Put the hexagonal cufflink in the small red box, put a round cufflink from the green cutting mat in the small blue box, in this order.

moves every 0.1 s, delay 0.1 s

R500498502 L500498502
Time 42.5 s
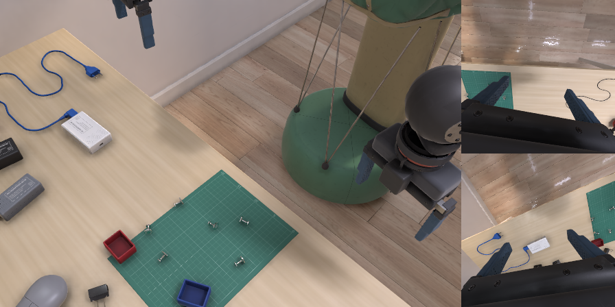C552 R454628427500600500557500418110e446588553 L562643334500600500557500418110e686604358

L498499502500499500500
L493500504500497500500
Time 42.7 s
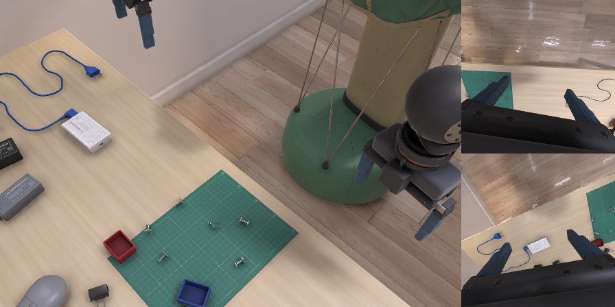C552 R454628427500600500557500418110e446588553 L562643334500600500557500418110e685604358

R501499501 L484502507500493500500
L475504510500488500490
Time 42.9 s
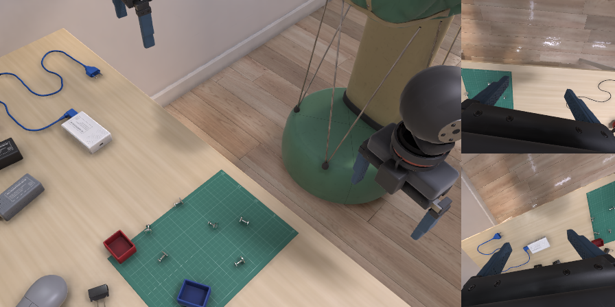C552 R454628427500600500557500418110e446588553 L559643335500600500561500421110e683604357

L467506513500485500500
L463507514499484500490
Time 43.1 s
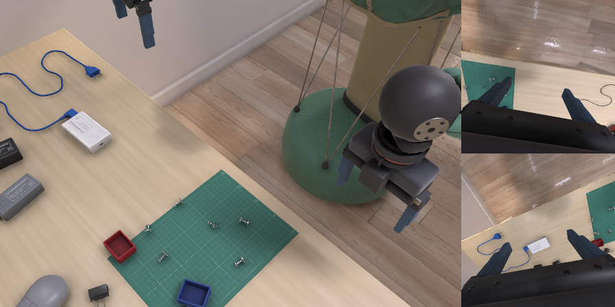C552 R454628427500600500557500418110e446588553 L552645337500600501570500428100e676605355

L461508515499483500500
L460508515500482500490e458504493
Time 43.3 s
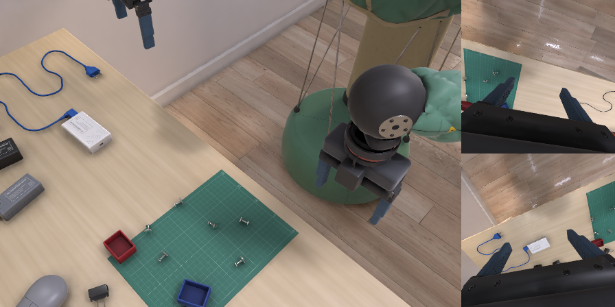C552 R454629427500600500557500418110e446588553 L543647340501600500578499438090e668606353

L461507515500482501500e456502494
L461507515500483501490
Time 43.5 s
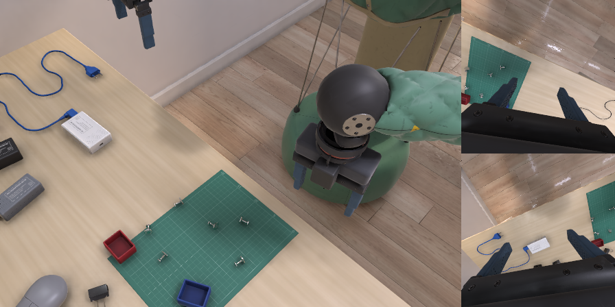C552 R454628427500600500557500418110e446588553 L535649343500600500586500449080e660606352

L461508515500483500500
L460508515499483500490
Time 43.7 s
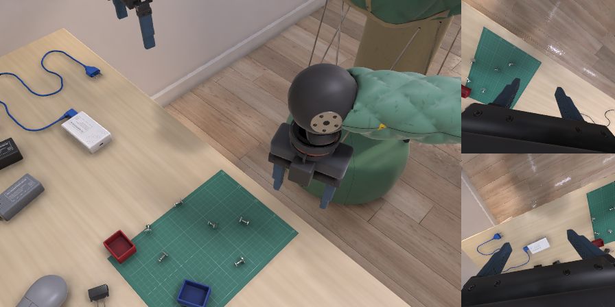C552 R454628427500600500557500418110e446588553 L526652346501600501592500461070e652607352

L461508515499483500500
L460508516500482501489
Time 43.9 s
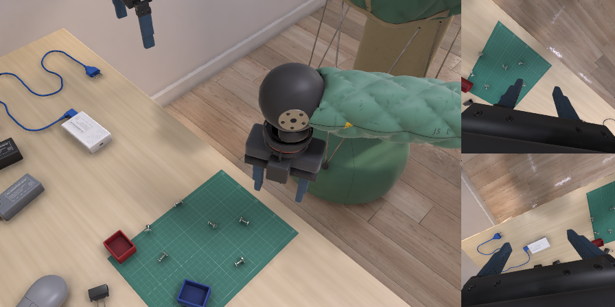C552 R454628427500600500557500418110e446588553 L517654349501600500596499474060e643608351

L462509515500482501500e456507503
L463511514499483500490e457505504
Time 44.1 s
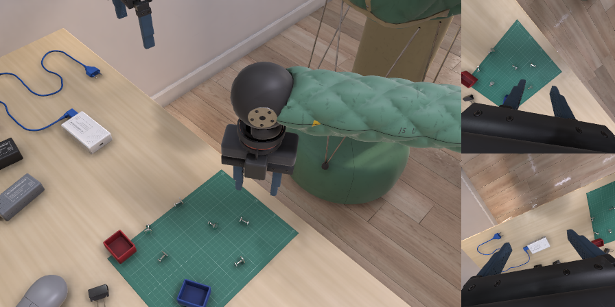C552 R454629427500600500557500418110e446588553 L510656351500600500599500484049e639609352

L463513515499483500500
L463516515500482500494
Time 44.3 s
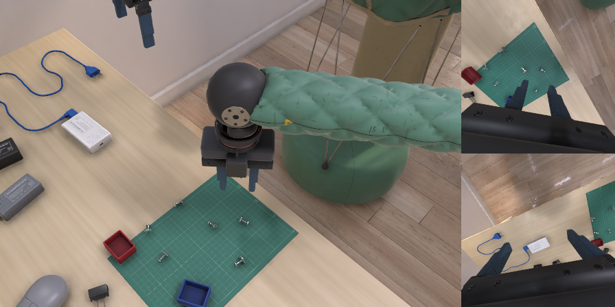C552 R454629427500600501557501418110e446588553 L500660355501600500600499500039e626610353

L464516513500483501500
L465520513499483501500
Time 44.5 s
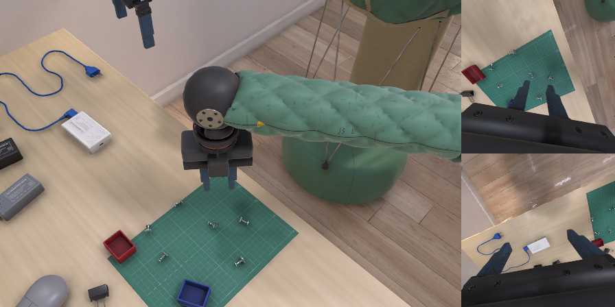C552 R453628427500600500557500418110e446588553 L492664358501600500599499514033e619612354

L468523513499483501500
L470524512500483500500e463512511
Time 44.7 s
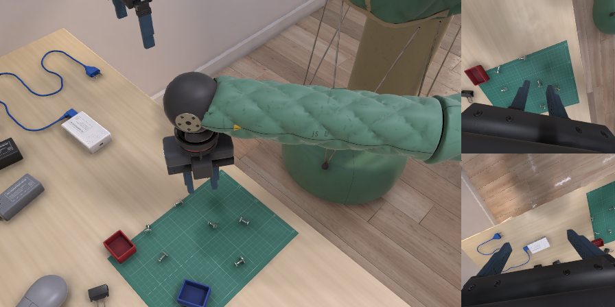C552 R454628427500600500557500418110e446588553 L484669360501600500596500527033e611615356

L474523510500484500500
L480520508499487501500
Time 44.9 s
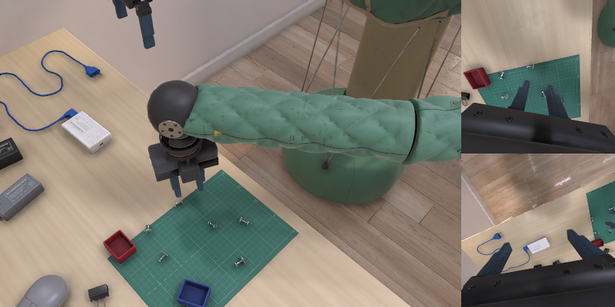C552 R454628427500600500557500418110e446588553 L478675362501600500592499539033e605616358

L487516506499491501500
L492510505500494500500
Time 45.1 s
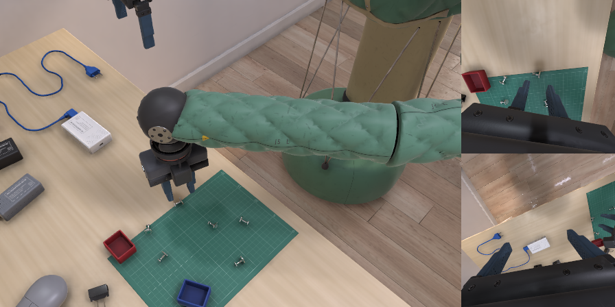C552 R454628427500600500557500418110e446588553 L475679363500600500589500545033e602618359

L496503503500497500500
hold
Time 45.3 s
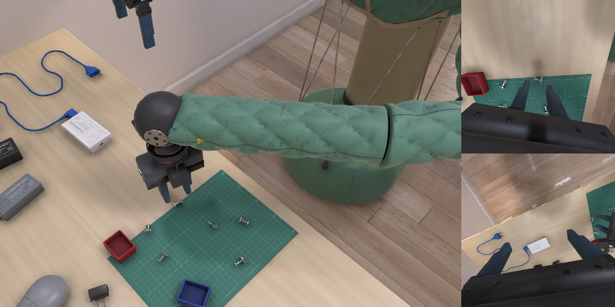C552 R454628427500600500557500418110e446588553 L474680364501600500588499548033e601619359

L500498501
hold
hold
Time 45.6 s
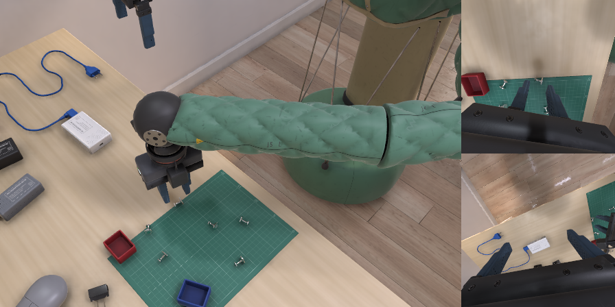C552 R454628427500600500557500418110e446588553 L474680364501600500588499548033e601619359

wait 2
L501497502
L501496502
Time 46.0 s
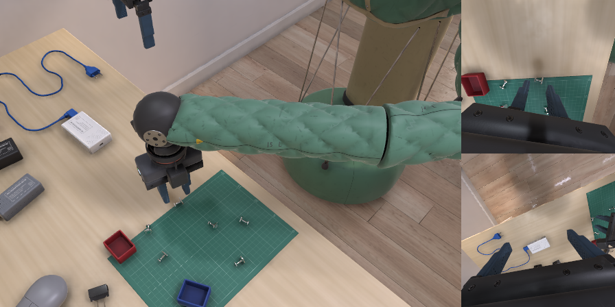C552 R454628427500600500557500418110e446588553 L474680364501600500588499548033e601619360

L501497502
hold
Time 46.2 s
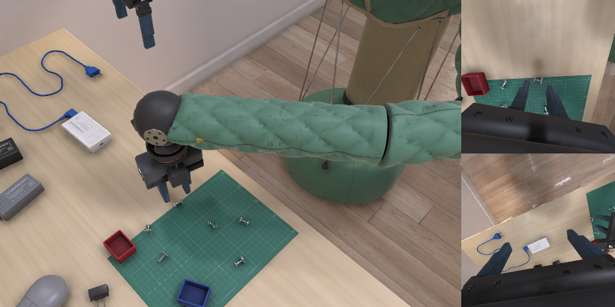C552 R454628427500600500557500418110e446588553 L474680364500600500588500548033e601619359

hold
L500502501
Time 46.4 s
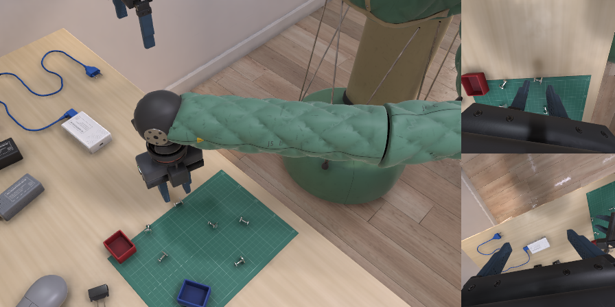C552 R454628427500600500557500418110e446588553 L474680364500600500588500548033e601619359

L500506501500499500500
L500511502
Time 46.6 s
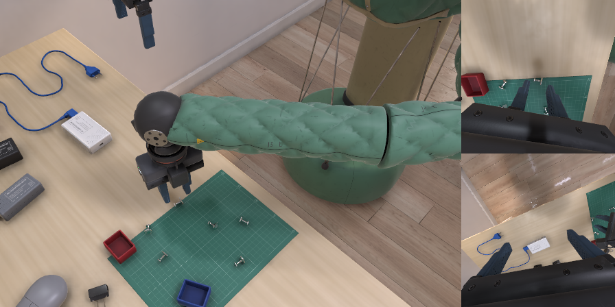C552 R454628427500600500557500418110e446588553 L474681364501600500588499548033e601619359

L500515502500499500500
L501514502
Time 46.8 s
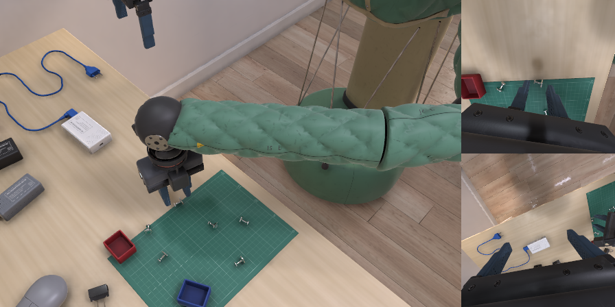C552 R454628427500600500557500418110e446588553 L474685364501600500587499549033e601622360

L501510502
L500505501
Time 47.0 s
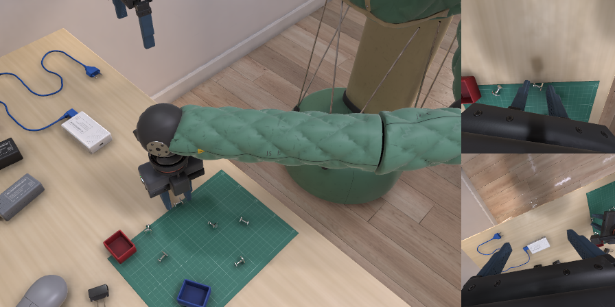C552 R454628427500600500557500418110e446588553 L474688364501600500587499549033e601623360

L500503501
hold
